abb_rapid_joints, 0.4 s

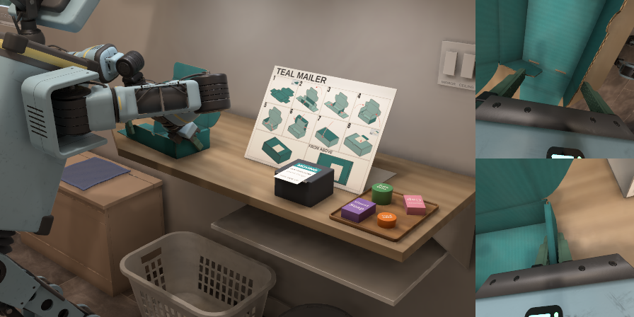R joints 118 29 -112 111 41 -69 99, 567 -109 23, 64 0 -77, -1 -100 -1, 13. L joints 108 29 -83 100 73 -89 -20, 531 101 62, 19 -2 -98, -98 1 -19, 110. Torso joints 404. Base. Camera -671 -1470 738, 67 64 -38, 69 -73 -2
T_ROB_R: MoveAbsJ [118.4,29.2,-112.1,110.6,40.8,-69.5,98.5], vmax, fine, tool0;
T_ROB_R: g_MoveTo 12.7;
T_ROB_L: MoveAbsJ [107.8,28.5,-83.5,100.2,72.7,-89.2,-19.6], vmax, fine, tool0;
T_ROB_L: g_MoveTo 110.0;
Set_torso [403.7];
Set_base [0.0,0.0,0.0];

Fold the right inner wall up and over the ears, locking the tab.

T_ROB_R: MoveAbsJ [115.9,28.6,-114.1,109.9,34.9,-68.7,100.8], vmax, fine, tool0;
T_ROB_R: g_MoveTo 10.4;
T_ROB_L: MoveAbsJ [108.4,27.6,-83.0,97.0,75.4,-90.2,-24.0], vmax, fine, tool0;
Set_torso [402.5];
Set_base [-0.1,0.1,0.0];
